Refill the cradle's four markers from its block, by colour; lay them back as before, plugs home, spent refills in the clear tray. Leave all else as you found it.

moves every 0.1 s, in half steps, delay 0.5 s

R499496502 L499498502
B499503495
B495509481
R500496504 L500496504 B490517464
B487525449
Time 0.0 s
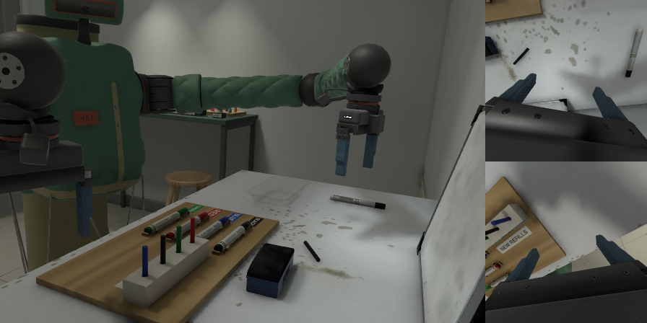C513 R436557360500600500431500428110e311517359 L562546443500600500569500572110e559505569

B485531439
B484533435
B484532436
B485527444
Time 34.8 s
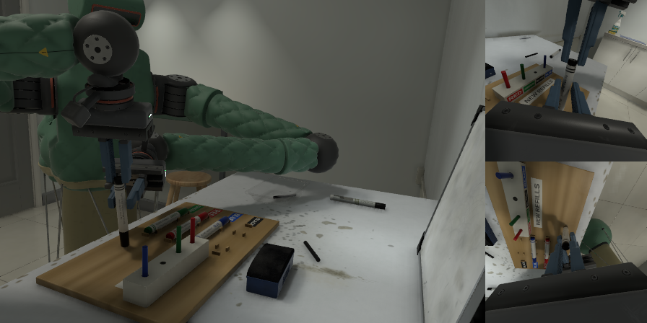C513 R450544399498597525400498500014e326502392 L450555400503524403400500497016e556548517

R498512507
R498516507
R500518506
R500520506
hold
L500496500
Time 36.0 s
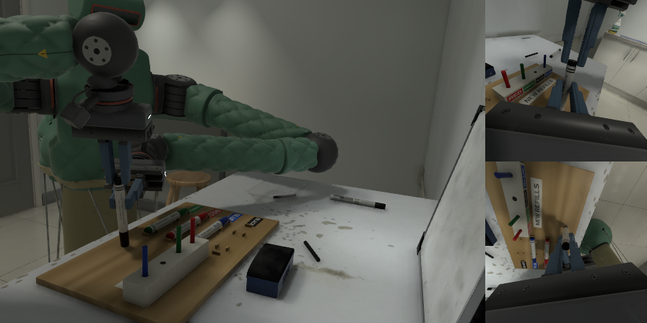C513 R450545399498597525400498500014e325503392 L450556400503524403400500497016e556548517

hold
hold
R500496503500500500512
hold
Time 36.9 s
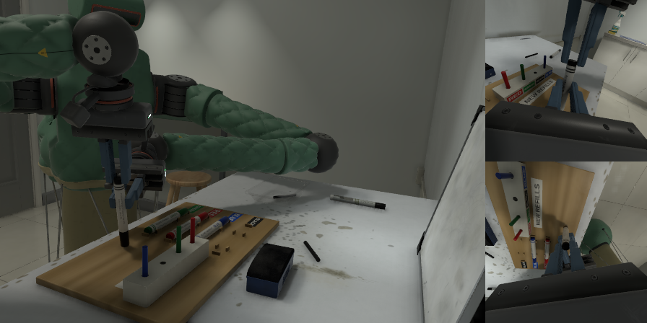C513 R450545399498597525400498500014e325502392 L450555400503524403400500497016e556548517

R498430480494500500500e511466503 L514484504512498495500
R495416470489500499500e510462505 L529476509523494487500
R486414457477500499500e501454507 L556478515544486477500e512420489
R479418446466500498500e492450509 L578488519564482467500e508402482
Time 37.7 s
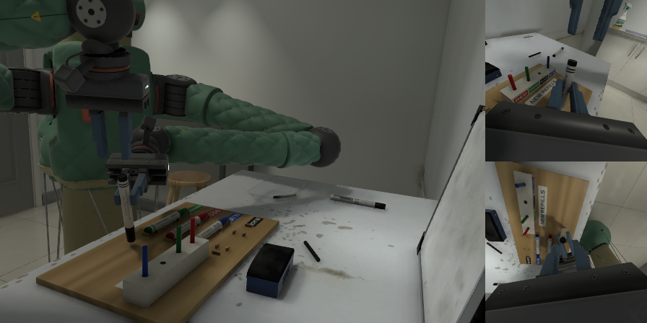C513 R450534395498597522400498500026e326495393 L452554400505529404400503496016e557542517

L600544537588534521500
L586560536576538531500
R500496503 L562560528556530527500
L530550516530516516500
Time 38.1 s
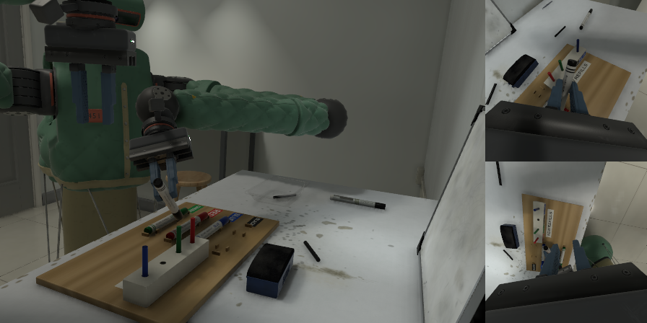C513 R446519385500600502400500500026e323486395 L471553405525570433405531496016e559521516

L509534508512508505500
L501512504503502500500
hold
L499498501
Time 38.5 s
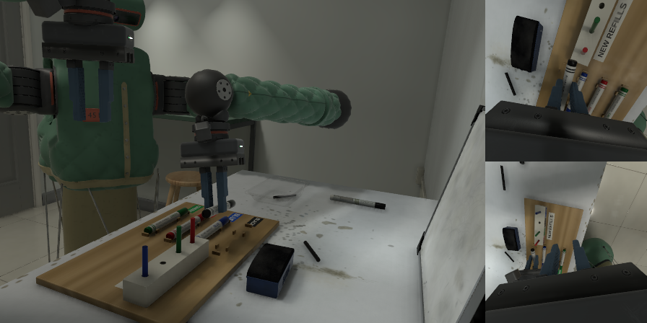C513 R446518384500600500400500500026e322485395 L492563412507599484406512533016e563518523

hold
hold
hold
L499498501
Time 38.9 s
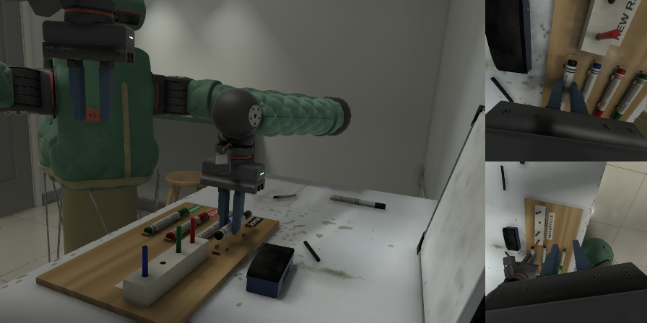C513 R446518384500600500400500500026e322485395 L497571414499600498409500541016e563522523

L499510501
L497522500501500499500
L499526499
L500522500
hold
L499500501
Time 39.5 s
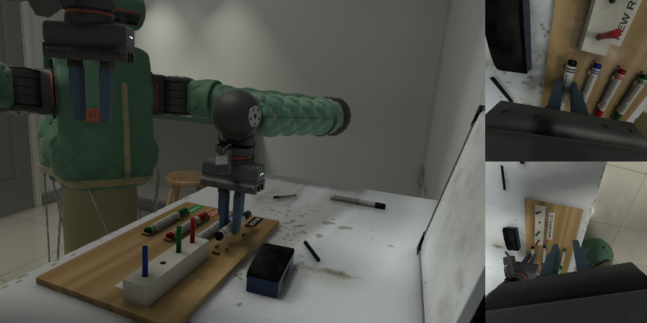C513 R446518384500600500400500500026e322485395 L497571414499600498409500541016e563522523

hold
L499498501
L499498501500500500517
hold
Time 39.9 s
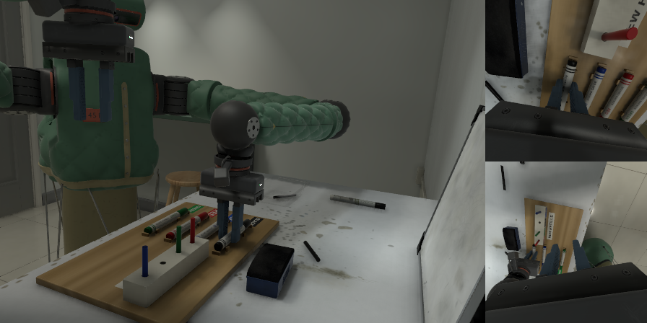C513 R446518384500600500400500500026e322485395 L497576414500600499409500541016e563524523

hold
hold
L499492501
L496474504e498492494
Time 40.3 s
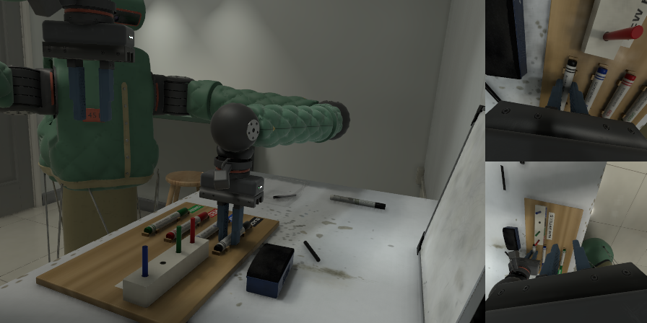C513 R446518384500600500400500500026e322485395 L497577414500600499409500541016e563525523

L488454508e495480488
L465450518e494480487
Re511510498 L442464528501500499500
L443490526e490502480
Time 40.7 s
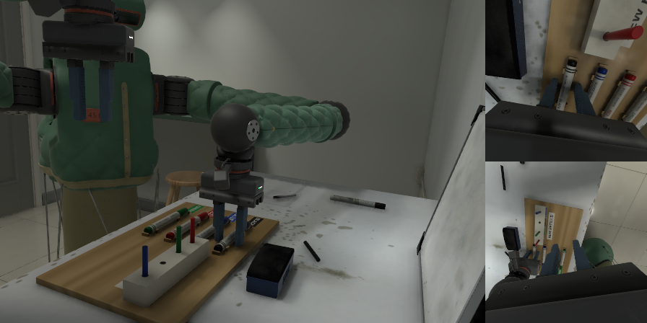C513 R446518384500600500400500500026e322485395 L497577414500600499409500541033e562525523

L462518520
L481512509
L493506507
hold
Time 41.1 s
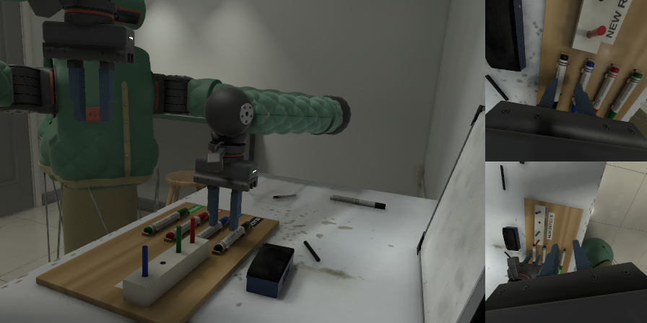C513 R446518384500600500400500500026e322485395 L492569417500600499409500541033e562521522

hold
hold
L499510501501500501493
L499524501
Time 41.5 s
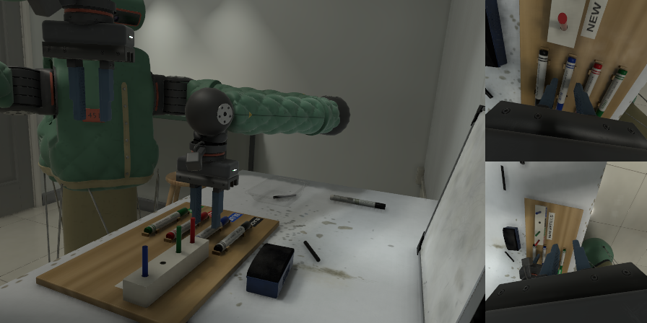C513 R446518384500600500400500500026e322485395 L485571420500600499409501541033e561521520

L500528503
L500524503
L499514501
hold
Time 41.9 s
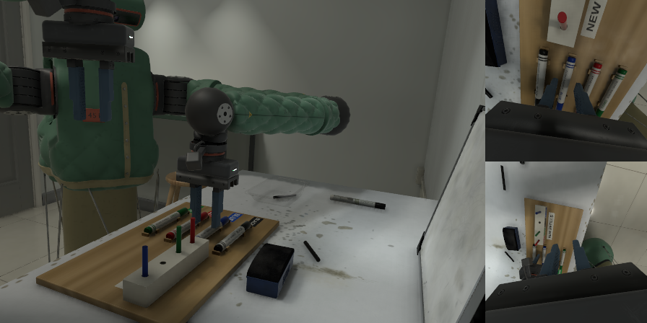C513 R446518384500600500400500500026e322485395 L485571420500600500409500541033e561521520

L499496501
hold
hold
hold
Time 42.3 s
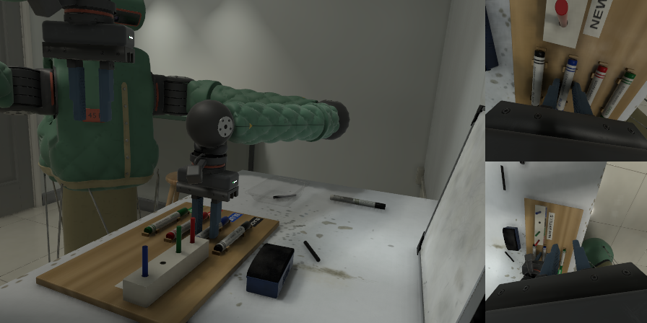C513 R446518384500600500400500500026e322485395 L485577420500600500409499541026e561524520

L499498501500500500475
hold
hold
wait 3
L501486501
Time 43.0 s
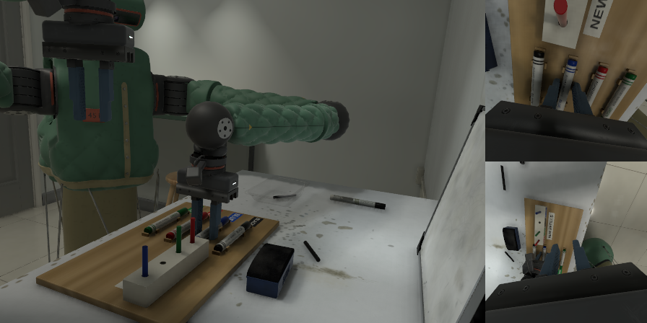C513 R446518384500600500400500500026e322485395 L485577420500600500409500541026e561525520

L501468501
L497448500499498499500
L493436498495496497500
L479432489478488487500e495466488
L460432474453476475500
L440436460430466469500
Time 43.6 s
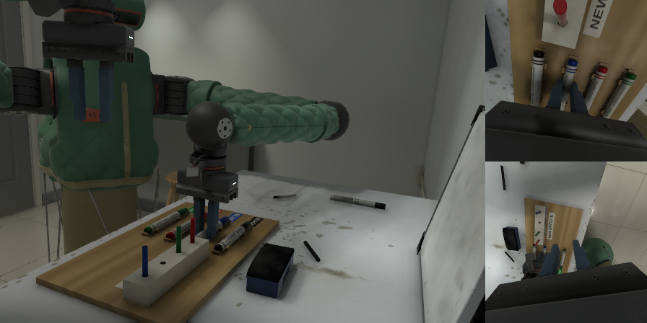C513 R446518384500600500400500500026e322485395 L485577420500600500409499541016e561524520

L426442453415462474500
R502508509506500500500 L419454451407470489500
R508526525514500501500e514516495 L419468454407486510500e490548482
R515544538521500500500e520540490 L424482460413502526500e500570503
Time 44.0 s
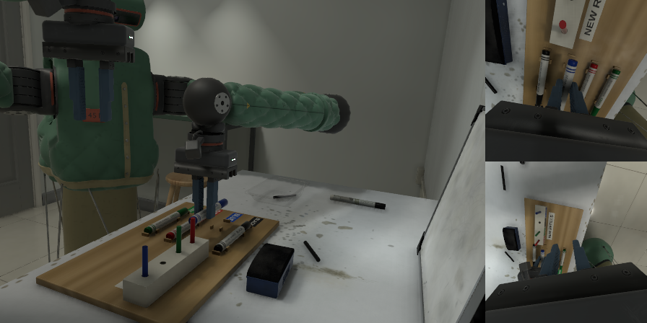C513 R446518384500600500400500500026e322485395 L484565419503600493407506536016e561518520

R517560549524500500500 L428492465420512533500e507598517
R515574553527500500500 L434502470427518532500
R510564542521500500500 L450516480446516526500
R505546527511500501500 L468522491465510518500
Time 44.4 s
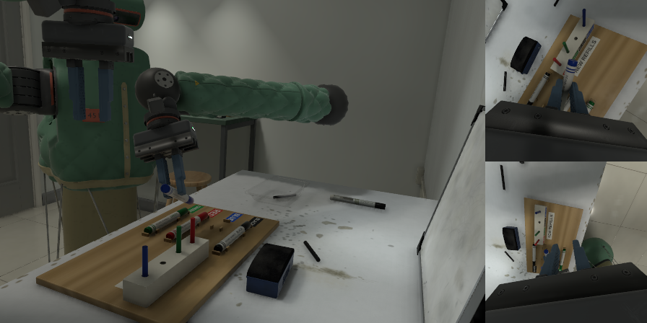C513 R446519385500600501400500500026e322486395 L469553409527579445406533501016e557514512

R500524516 L485516498481506509500
hold
hold
hold
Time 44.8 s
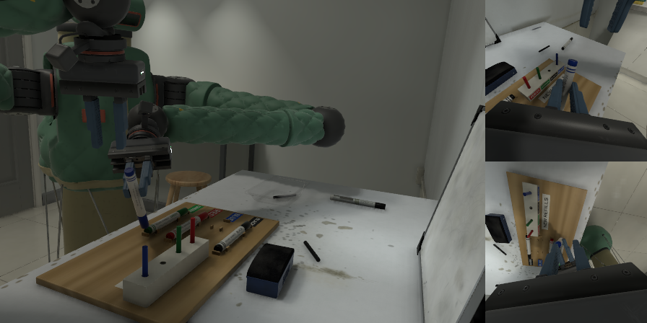C513 R449531394500598518400500500026e325495393 L454551401510539408401509493016e557532514

hold
hold
hold
hold
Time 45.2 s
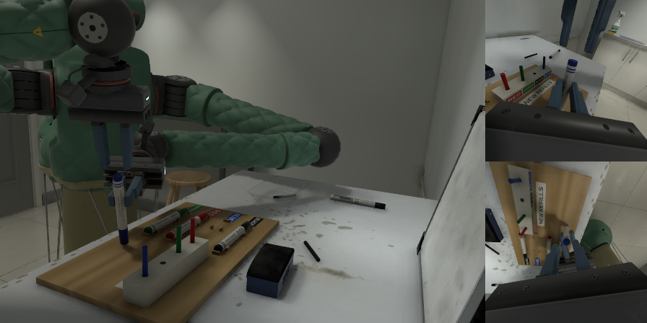C513 R450538397499597523400499500026e325499392 L450554400503524403400500497016e556544516

R500510506503502500496
R499522508
R499528508
R499522508
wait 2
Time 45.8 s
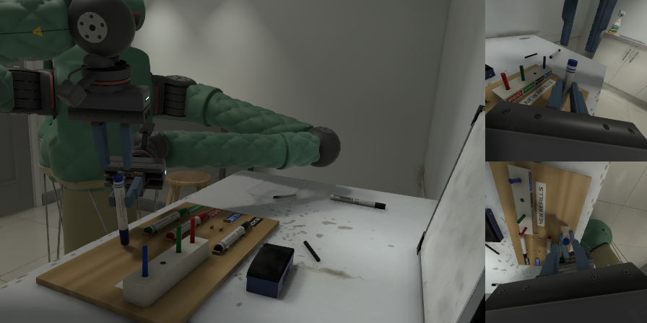C513 R450538397499597523400499500026e325499392 L450555400503524403400500497016e556544516

hold
R500498503500500500478
hold
hold
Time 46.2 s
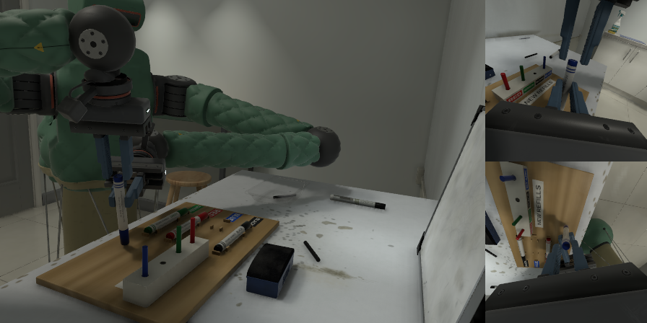C513 R450543398499597525400499501022e325502392 L450555400503524403400500497016e556544516

hold
R500490500
R500480497e513494499
R499466493e508488501
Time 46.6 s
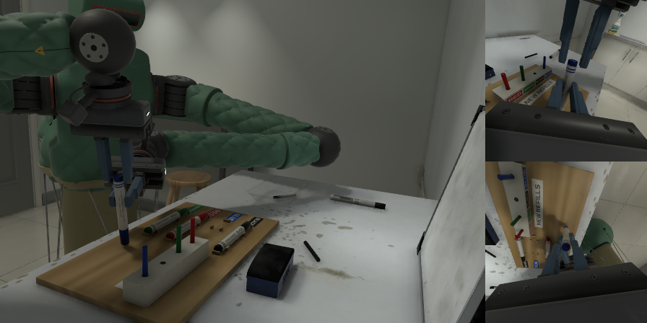C513 R450544399499597525400499501016e325503392 L450555400503524403400500497016e556544516

R499458493e511486501
R499454487497502500500e514486501 L506490510504496504500
R503450479493504501500e515478502 L519476521512492511500
R506464468483510502500e514474504 L538470543524484521500
